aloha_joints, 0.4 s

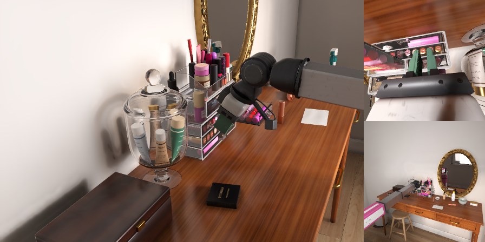R joints -43 95 231 248 1 -65 -2, 745 759 850, 35 35 -87, -70 71 0, 14. Camera -70 1080 1258, 88 -23 -41, -27 -96 -5
[-0.753, 1.659, 0.231, 0.248, 0.014, -1.140, -0.030, 0.15]

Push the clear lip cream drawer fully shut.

[-0.752, 1.662, 0.226, 0.243, 0.019, -1.136, -0.031, 0.58]
